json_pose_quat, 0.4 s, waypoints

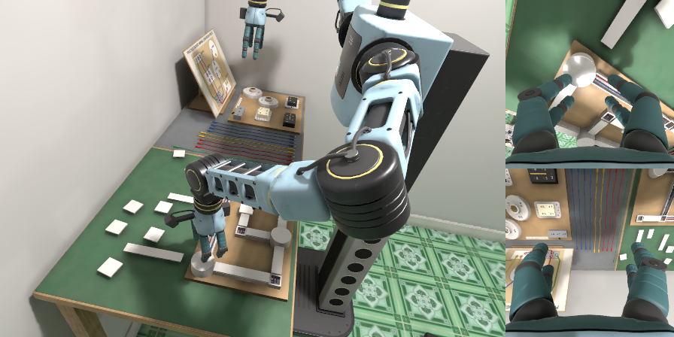R 390 -264 361, 0 0 -100, 0 100 0, 112, tips 19 -66 131, 19 66 131, -19 66 131, -19 -66 131. L 374 354 76, -1 0 -100, 54 -84 0, 48, tips 19 32 131, 19 -32 131, -19 -32 131, -19 32 131. Base. Camera 261 776 658, 6 -79 -62, -98 -15 10
{"right": {"position": [0.390, -0.264, 0.361], "rotation": [0.001, 0.000, -1.000, 0.000], "gripper": 0.112, "thumb": [0.019, -0.066, 0.131], "index": [0.019, 0.066, 0.131], "middle": [-0.019, 0.066, 0.131], "ring": [-0.019, -0.066, 0.131]}, "left": {"position": [0.374, 0.354, 0.076], "rotation": [0.001, 0.960, 0.280, -0.003], "gripper": 0.048, "thumb": [0.019, 0.032, 0.131], "index": [0.019, -0.032, 0.131], "middle": [-0.019, -0.032, 0.131], "ring": [-0.019, 0.032, 0.131]}, "base": [0.000, 0.000, 0.000]}

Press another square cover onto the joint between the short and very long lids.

{"right": {"position": [0.391, -0.264, 0.361]}, "left": {"position": [0.467, 0.328, 0.076], "rotation": [0.002, 0.870, 0.493, -0.001], "thumb": [0.019, 0.032, 0.130], "index": [0.019, -0.032, 0.132], "middle": [-0.019, -0.033, 0.131]}}
